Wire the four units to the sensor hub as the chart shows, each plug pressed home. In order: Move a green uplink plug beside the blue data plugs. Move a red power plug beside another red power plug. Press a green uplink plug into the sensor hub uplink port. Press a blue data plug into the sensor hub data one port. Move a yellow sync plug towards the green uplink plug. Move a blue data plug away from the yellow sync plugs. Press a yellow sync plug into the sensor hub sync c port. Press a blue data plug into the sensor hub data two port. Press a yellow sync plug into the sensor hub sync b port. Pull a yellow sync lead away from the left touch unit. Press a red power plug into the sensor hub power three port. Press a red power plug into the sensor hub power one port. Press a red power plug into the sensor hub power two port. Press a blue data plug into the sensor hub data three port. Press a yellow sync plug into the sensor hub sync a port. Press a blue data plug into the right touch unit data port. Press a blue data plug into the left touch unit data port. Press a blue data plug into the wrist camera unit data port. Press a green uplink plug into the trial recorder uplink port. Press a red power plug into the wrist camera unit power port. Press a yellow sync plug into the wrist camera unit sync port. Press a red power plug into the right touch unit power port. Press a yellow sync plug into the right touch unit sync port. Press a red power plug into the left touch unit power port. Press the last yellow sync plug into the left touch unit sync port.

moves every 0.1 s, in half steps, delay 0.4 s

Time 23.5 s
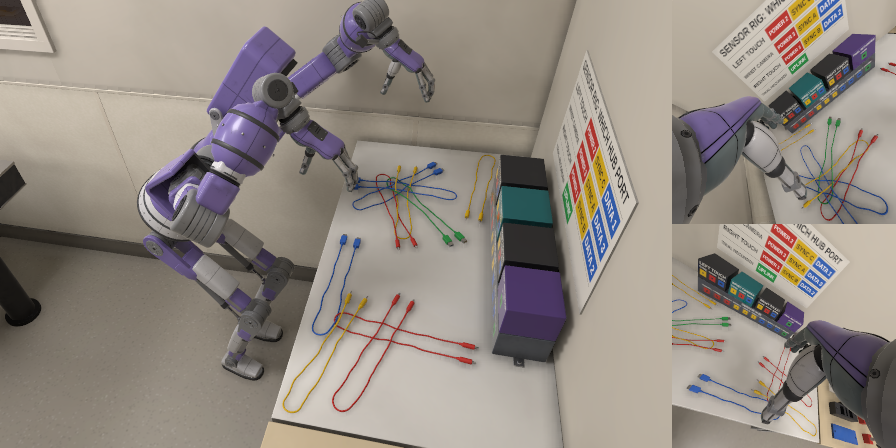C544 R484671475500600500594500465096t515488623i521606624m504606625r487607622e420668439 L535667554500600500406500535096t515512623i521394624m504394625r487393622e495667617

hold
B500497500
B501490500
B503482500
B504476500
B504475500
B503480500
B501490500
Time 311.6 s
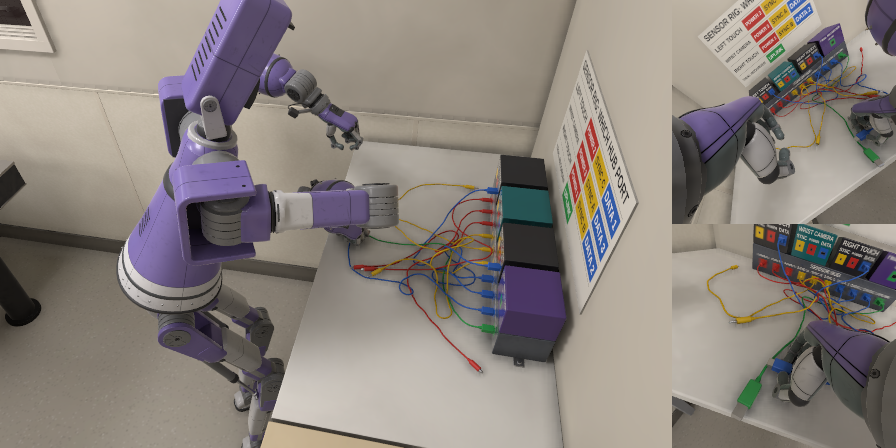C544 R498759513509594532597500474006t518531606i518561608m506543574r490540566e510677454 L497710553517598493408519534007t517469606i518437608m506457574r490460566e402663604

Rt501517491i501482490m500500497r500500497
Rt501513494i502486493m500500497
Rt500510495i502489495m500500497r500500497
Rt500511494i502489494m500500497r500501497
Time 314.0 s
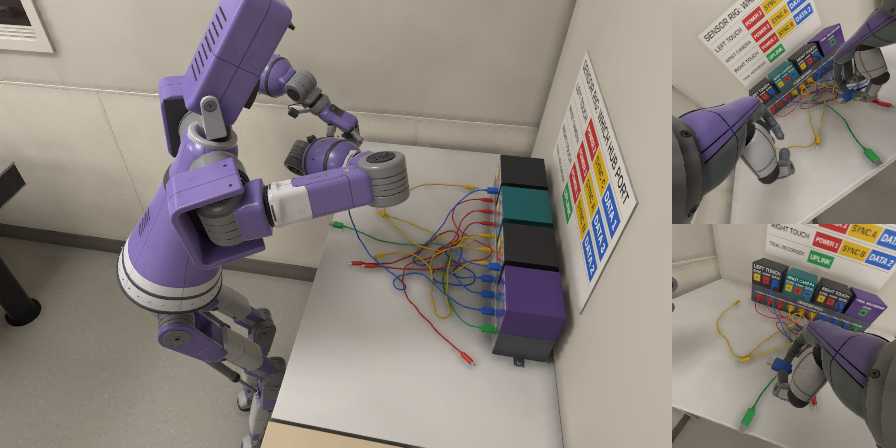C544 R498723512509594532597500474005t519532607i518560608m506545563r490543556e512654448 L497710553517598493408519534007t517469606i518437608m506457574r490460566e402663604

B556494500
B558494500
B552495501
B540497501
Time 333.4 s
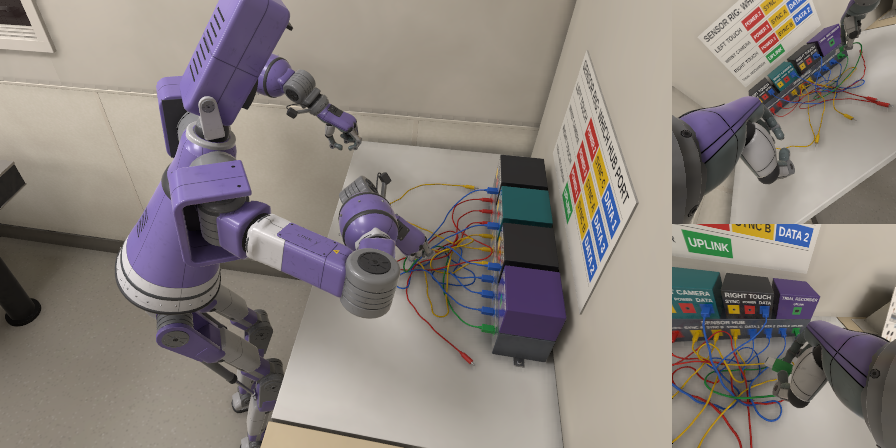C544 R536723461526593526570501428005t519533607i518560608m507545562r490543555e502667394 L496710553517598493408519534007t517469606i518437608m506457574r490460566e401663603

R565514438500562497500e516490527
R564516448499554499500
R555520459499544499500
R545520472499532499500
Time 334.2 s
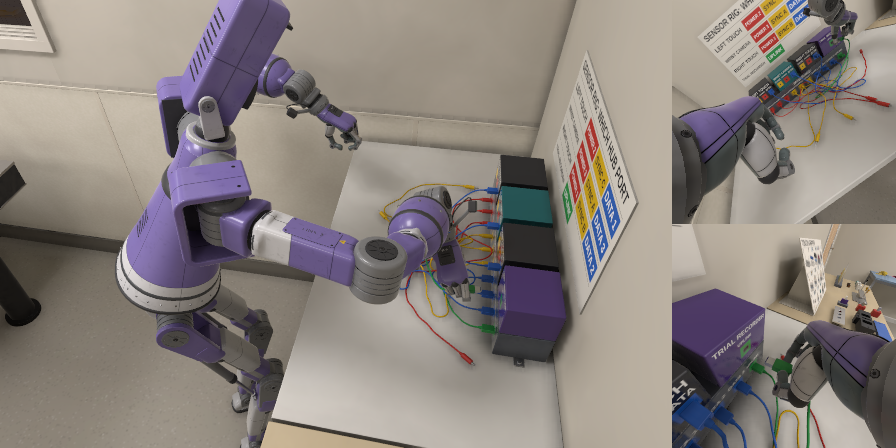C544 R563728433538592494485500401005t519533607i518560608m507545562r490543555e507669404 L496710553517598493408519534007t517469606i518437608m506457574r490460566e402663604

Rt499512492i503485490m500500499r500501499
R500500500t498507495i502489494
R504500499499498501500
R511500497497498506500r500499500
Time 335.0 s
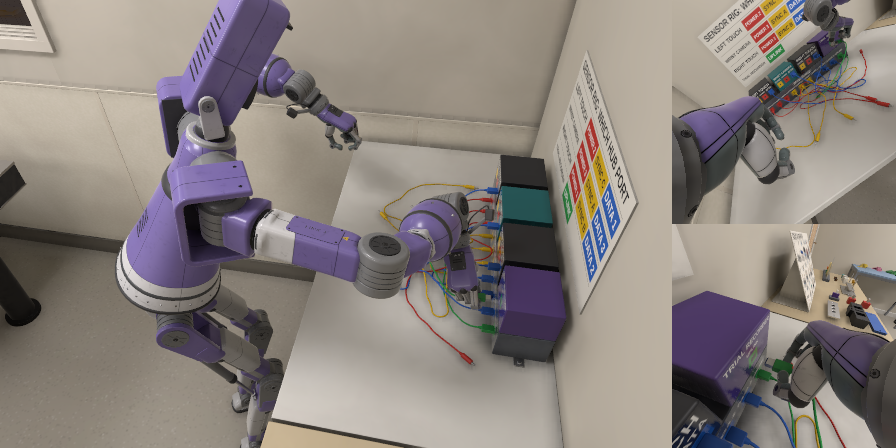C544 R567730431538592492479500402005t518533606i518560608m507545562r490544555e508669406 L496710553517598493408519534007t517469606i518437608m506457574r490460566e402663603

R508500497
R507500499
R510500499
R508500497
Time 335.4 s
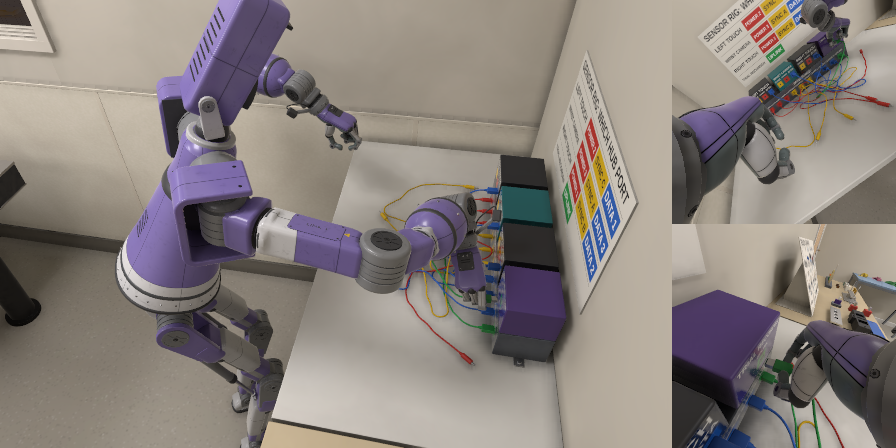C544 R570730430533594490482497402005t518532606i518560608m507545562r490543555e509669409 L496710553517598493408519534007t517469606i518437608m506457574r490460566e402663604

R508500497
Rt501509494i503486491m500500501r500500501
Rt502511493i503484489
Rt503514492i504482487
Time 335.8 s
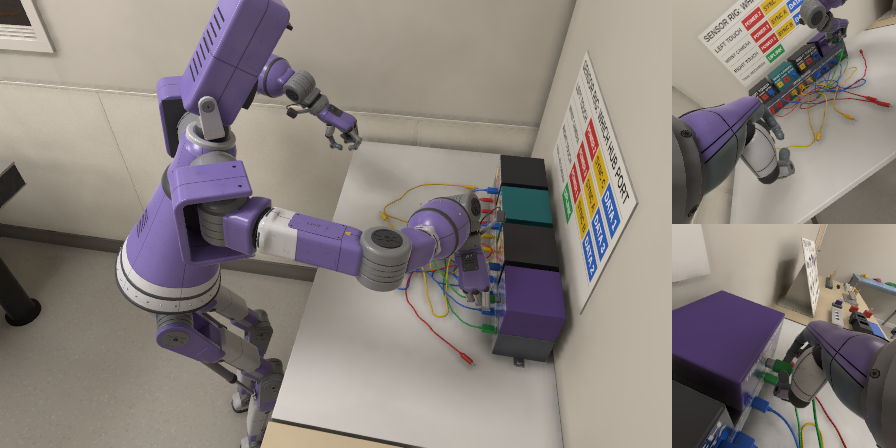C544 R572731430533594490482496402005t517533606i518560609m507545562r490543555e509669410 L496710553517598493408519534007t517469606i518437608m506457574r490460566e402663604

Rt503516491i503480486
Rt504518490i503479485
R501500501t505519489i504478484
R496500501i504478483
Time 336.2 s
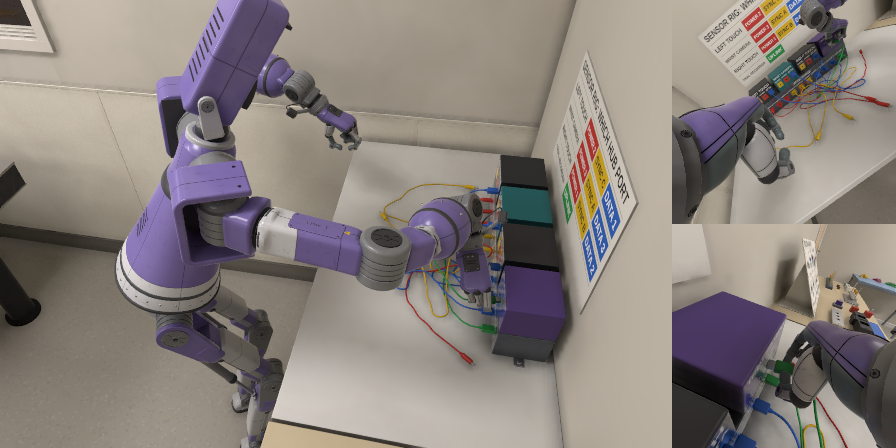C544 R573730429533594490482496402005t515533606i519560608m507545562r490543556e509669410 L496710552517598493408519534007t517469606i518437608m506457574r490460566e401663603

R490500501t505519488
R486500503t504517489i505479485
R487500504t502513492i503483489m500500499r500501499
Rt501509495i502487492r500501498
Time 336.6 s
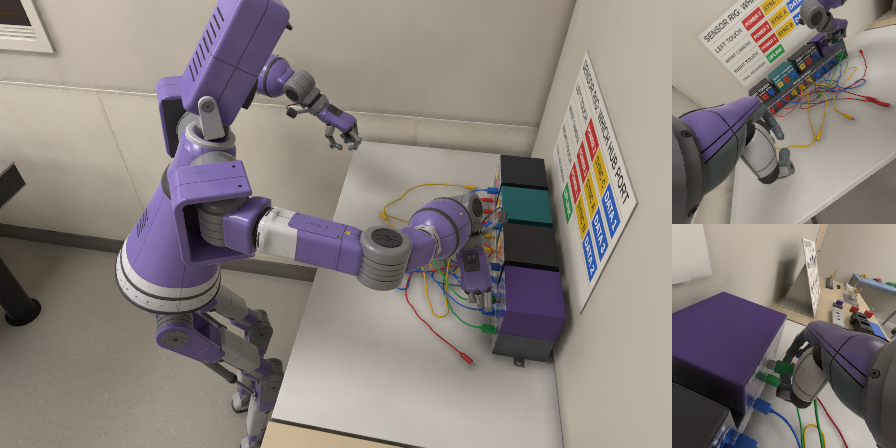C544 R573730430533594490482497402005t515533606i518560608m507545562r490543556e509669410 L496710553517598493408519534007t517469606i518437608m506457574r490460566e401663603

Rt500507495i502489493r500500499
hold
Rm500500501r500500501
hold
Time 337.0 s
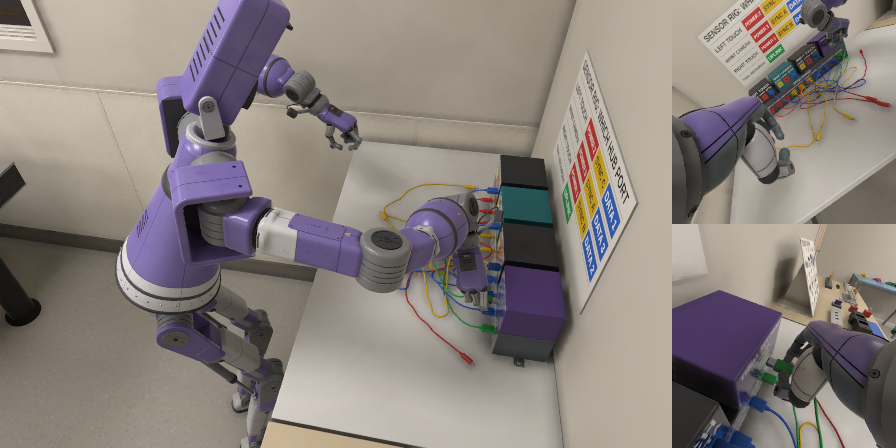C544 R570730430533594490482496402005t518533606i518560608m507545562r490544555e509669409 L496710553517598493408519534007t517469606i518437608m506457574r490460566e402663603

hold
R501500499499498496500
R504502499497498494500
R506502497
R507500499
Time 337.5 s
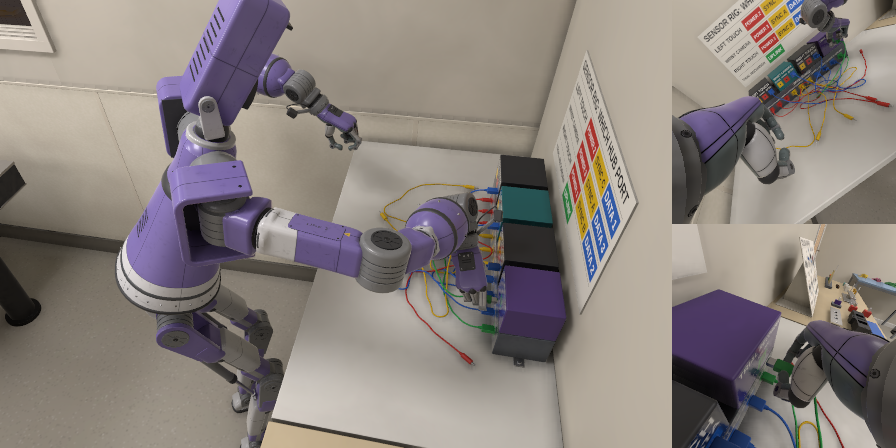C544 R570730430533594490482496402005t517533606i518560608m507545562r490544555e509669409 L496710553517598493408519534007t517469606i518437608m506457574r490460566e402663603

R508498500501500499500
R510498499
R508500497
R508500497
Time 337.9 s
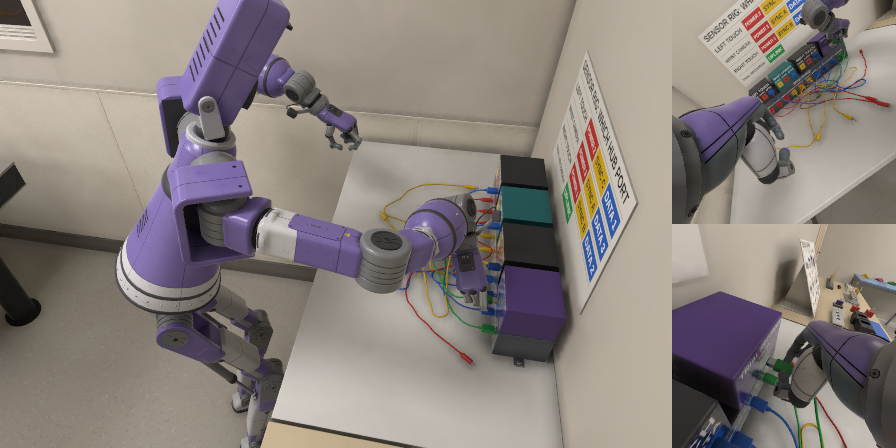C544 R571731430535593490482496402005t517533606i518560608m507545563r490544555e509670409 L496710553517598493408519534007t517469606i518437608m506457574r490460566e401663603

hold
Rt501508496i503488493
Rt501510494i503485491
Rt502513493i504483490
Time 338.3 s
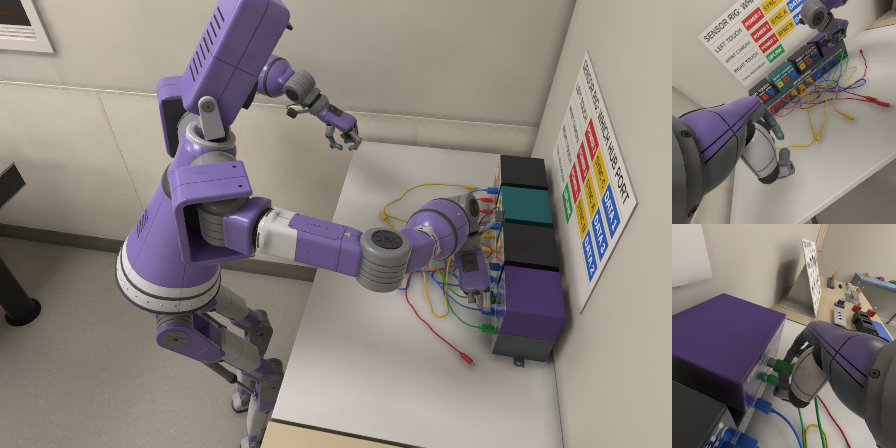C544 R573731430536593490482496402005t517533606i518560608m507545563r490544555e509669409 L496710553517598493408519534007t517469606i518437608m506457574r490460566e402663603

Rt502515491i502482487
Rt503517490i502480486
Rt502515491i504482488
R506500497500510500500t502518490i504480486
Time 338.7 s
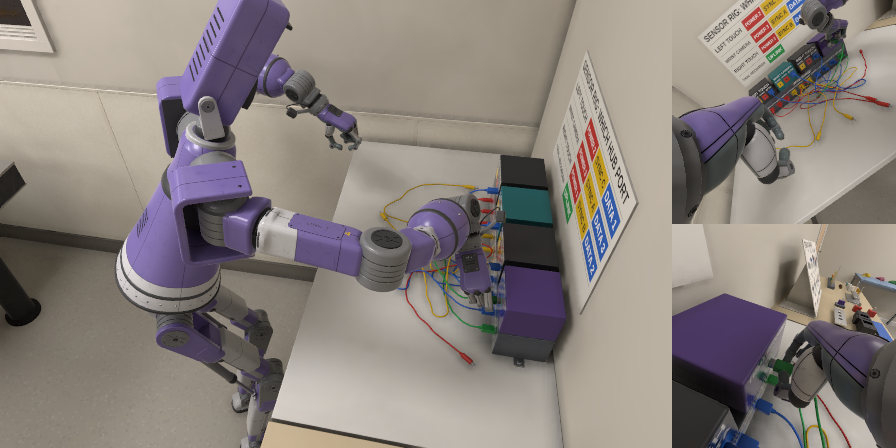C544 R573731429536593490482496402005t517533606i520560608m507545563r490544555e509670410 L496710553517598493408519534007t517469606i518437608m506457574r490460566e402663604

R513500496500524500500t503520488i505478484
R517500497500530500500
R517500497499526499500t504522487i505476483
R520498494499516499500
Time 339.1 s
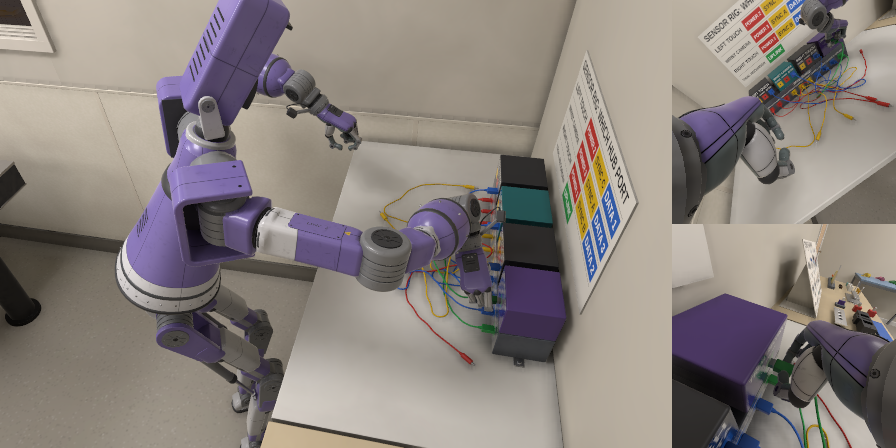C544 R573730430536593490482496402005t518533606i518560608m507545563r490544555e509670410 L496710553517598493408519534007t517469606i518437608m506457574r490460566e402663604

R521498493500508500500
R520500491
hold
Rt507522486
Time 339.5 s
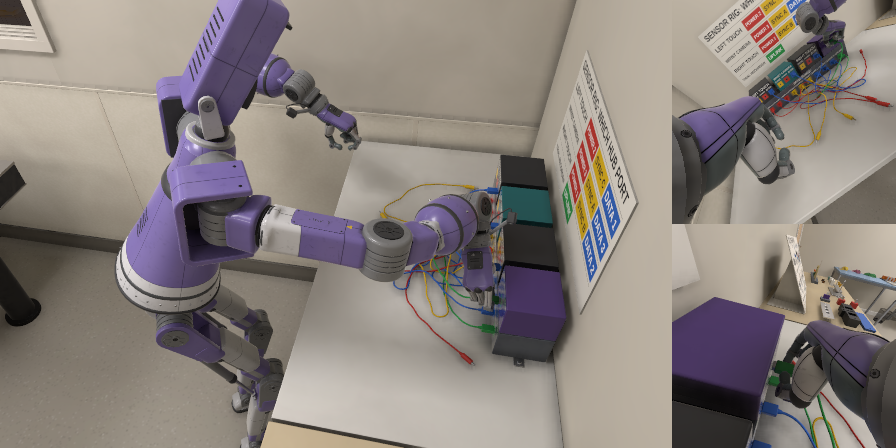C544 R575730429534593483465496407005t514533606i518560608m507545563r490544555e511671418 L496710553517598493408519534007t517469606i518437608m506457574r490460566e401663604

hold
hold
R504502496t505516491i504481488
R497502497t502505498i501494497
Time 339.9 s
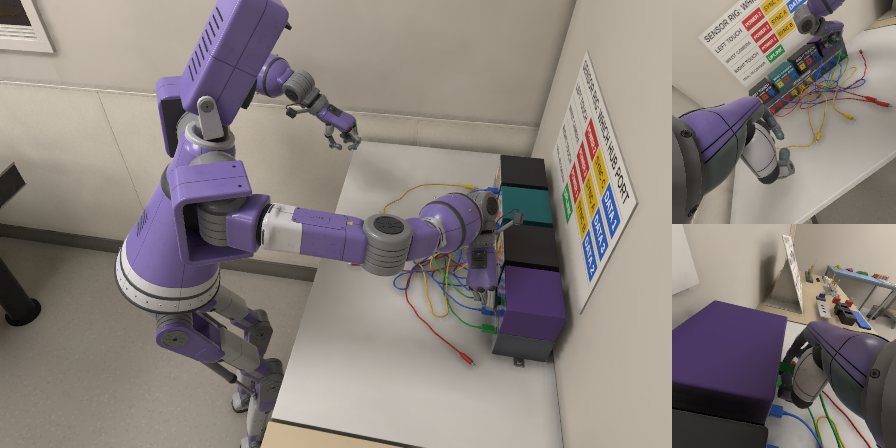C544 R577730429533593483463496407004t513533606i518560609m507545563r490544555e511671420 L495710553518598493408519534007t517469606i518437608m506457574r490460566e402663604

R497502497t500499500i500501500
R497500497t500498500
R496494499500500500500t500497501i500502500
R493486499499500499500t500497501i500503500
R483474503499500496500t500495500i499506500m500499502r500499502
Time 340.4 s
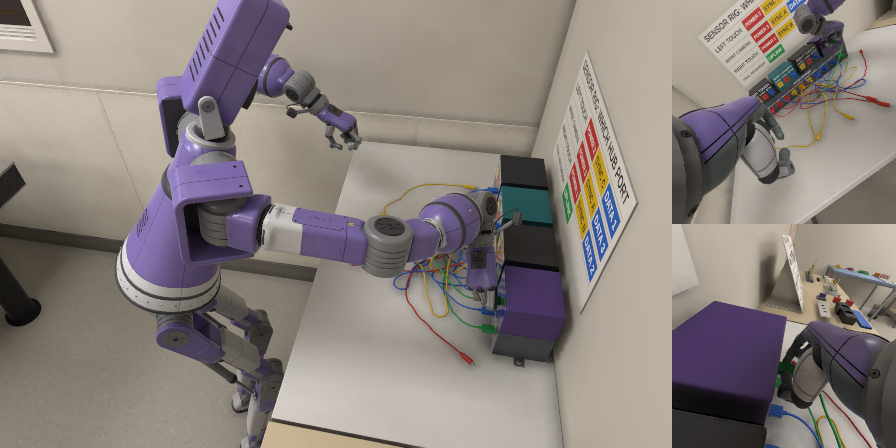C544 R576730429534593483463496407004t513533606i518560609m507545563r490544555e511671419 L496710553517598493408519534007t517469606i518437608m506457574r490460566e402663603

R473462507500500494500t502495499i499504499m500498506r500499505e496470470
R456452510501500496500t504498499m500498507r500499505e494454463
R446450511501500496500t504501500i500500499m500499507r500499505e491448463
R446456511501500496500m500500506r500499505e490454467
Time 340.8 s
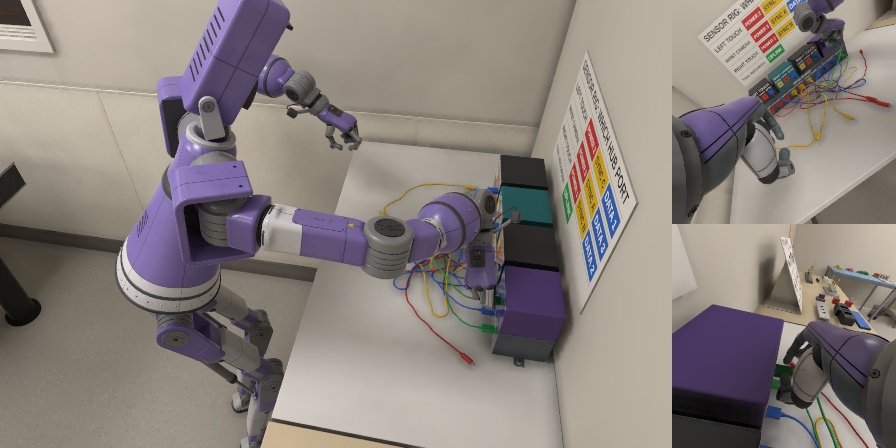C544 R575728429534592482463496407009t513530607i518563609m507545563r490544555e511670418 L496711553517598493408519534007t517469606i518437608m506457574r490460566e402663603

R456466510r500499504e491460477
R473484504501502501500r500498504e496476490
Rm500500501
R499500501
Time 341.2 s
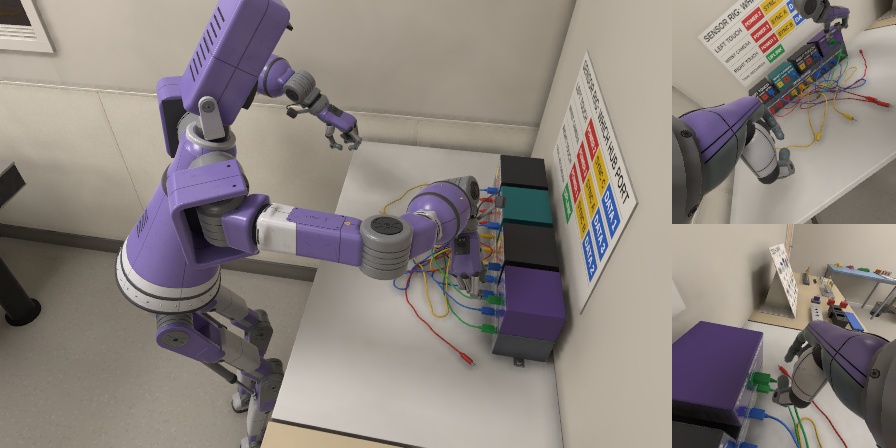C544 R566719431539591483463498407012t516527606i517566608m507543570r490542561e510662411 L496710553517598493408519534007t517469606i518437608m506457574r490460566e401663603

hold
R500500500500498500500
R497498503500486500500
R494498506500474500500e491484480
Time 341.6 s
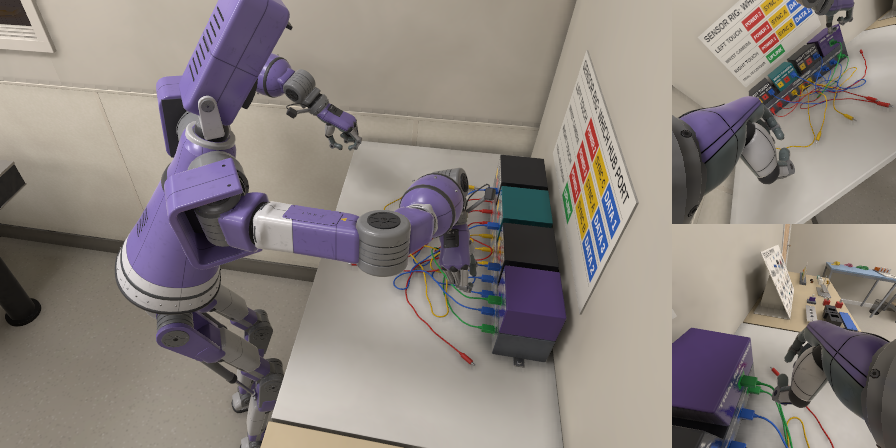C544 R562715432539591484462499407012t517528607i517566608m507543574r490540566e509657408 L496710553517598493408519534007t517469606i518437608m506457574r490460566e401663603

R486498511500460503500
R479496518500448503500
R472494526500440503500
R469494528499438501500
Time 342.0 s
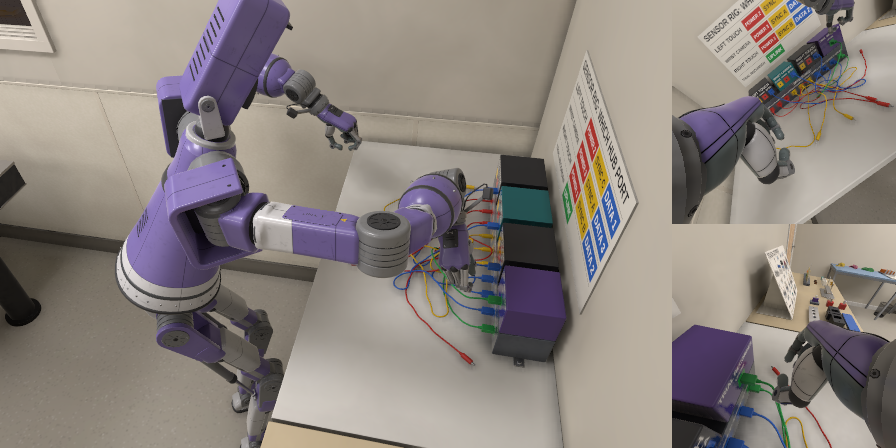C544 R561715432540591486469499405012t517528607i517566608m507543574r490540566e508657407 L496711553517598493408519534007t517469606i518437608m506457574r490460566e402663603

R468494530499438501500
R466494531500440503500
R466494534500438503500
R468494533499438501500
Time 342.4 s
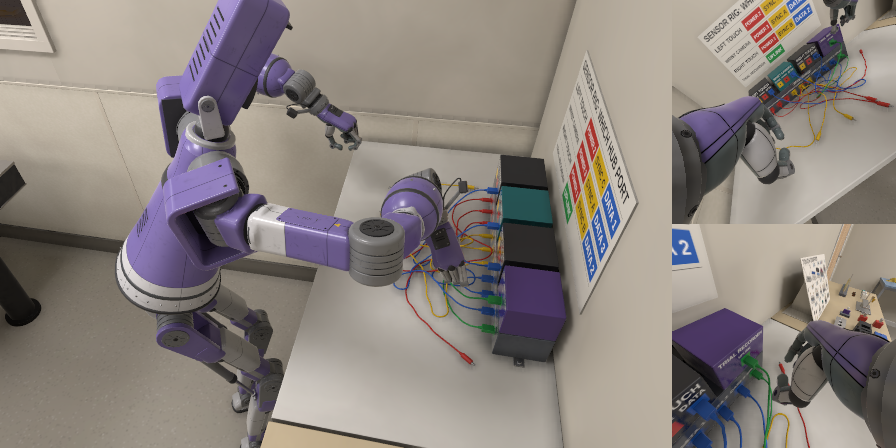C544 R556714438541591503511498401012t517528607i517566608m507543574r490540566e504653397 L496710553517598493408519534007t517469606i518437608m506457574r490460566e402663603

R468494533499440501500e472496460
R468492533499440501500e469496460
R466494534499438501500e466500458
R468494533497438500500e466502460
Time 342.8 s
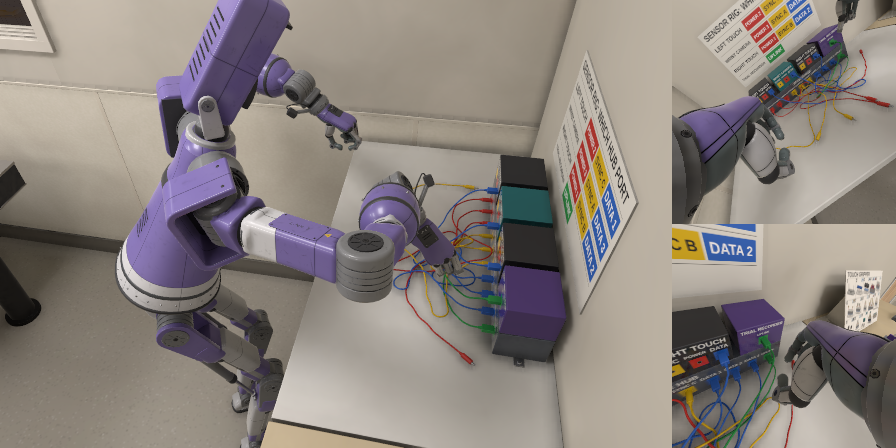C544 R549713446534592519553498415012t517528607i517566608m507543574r490540566e498652388 L496710553517598493408519534007t517469606i518437608m506457574r490460566e401663603

R466496531497438500500
R468494533499438501500
R468494533499438501500
R470492533500438500500
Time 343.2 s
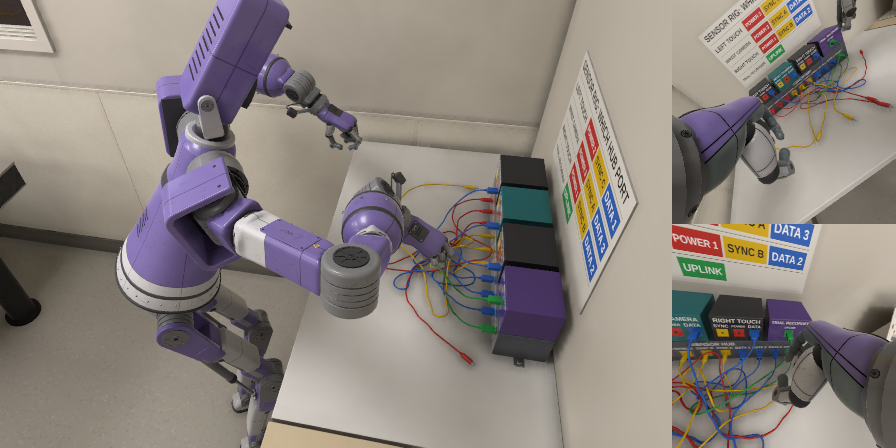C544 R542712452524593529581497442012t517528607i517566608m507543574r490540566e494652383 L496710553517598493408519534007t517469606i518437608m506457574r490460566e401663603

R470494533499438499500
R473494530499440499500
R477494525500446500500
R484496518500456500500
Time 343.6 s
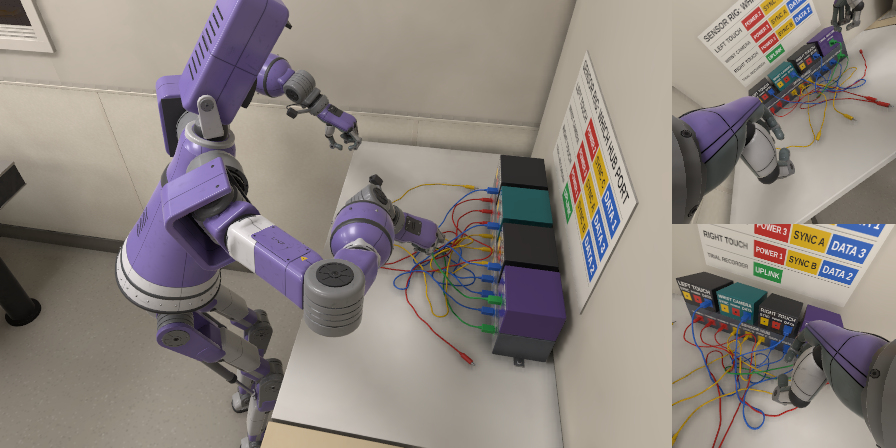C544 R535711459510593534598496482012t517528607i517566608m507543574r490540566e487653376 L496711552517598493408519534007t517469606i518437608m506457574r490460566e402663603

R492498511500468500500
R494500506500478500500
R497500503500488500500
hold
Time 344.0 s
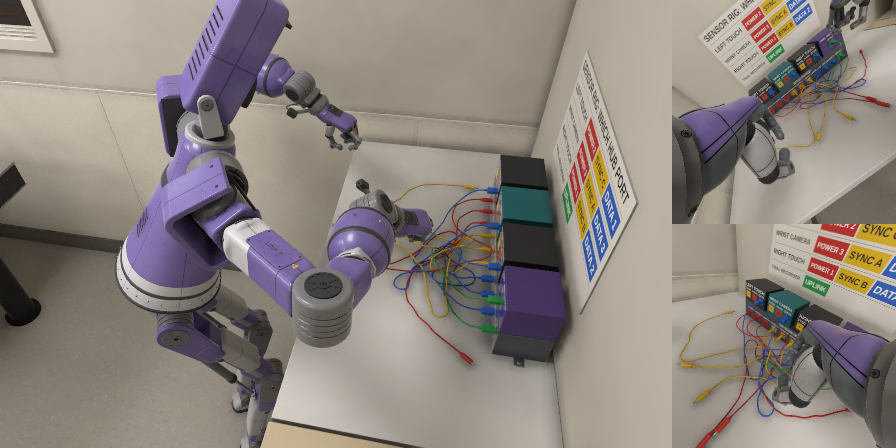C544 R529709465495594534596495526012t517528607i517566608m507543574r490540566e482654372 L496710553517598493408519534007t517469606i518437608m506457574r490460566e402663603

hold
hold
B501500497
B503499487
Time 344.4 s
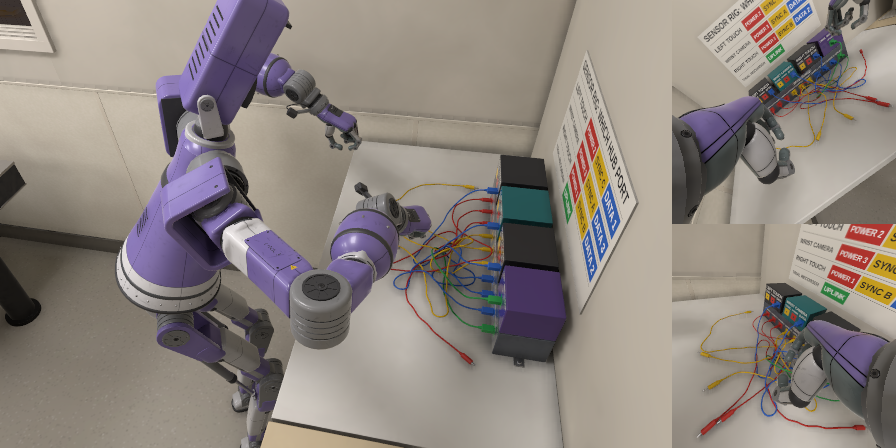C544 R528709466492594533593495536012t517528607i517566608m507543574r490540566e482654371 L496710553517598493408519534007t517469606i518437608m506457574r490460566e402663603

B506498472
B509497456
B512496444
B514495435
B516495429
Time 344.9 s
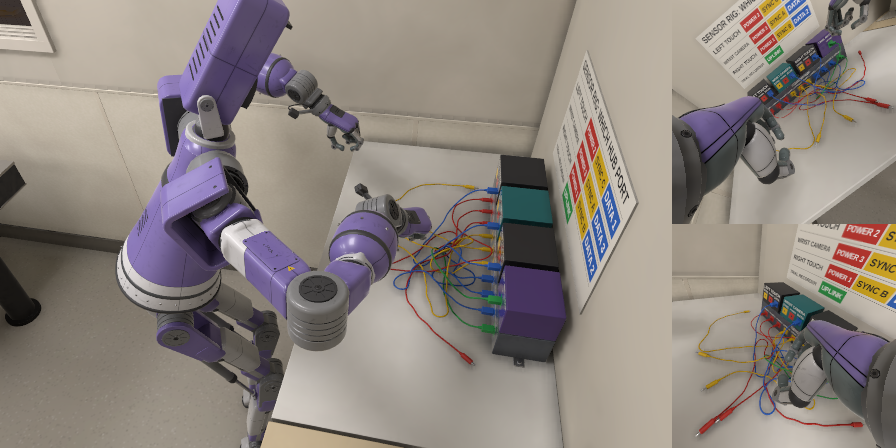C544 R528709464493594534594495534012t517528607i517566608m507543574r490540566e481654370 L498710551517598492409519537007t517469606i518437608m506457574r490460566e404663604

B516495425
B516495424
B516495426
B514495434
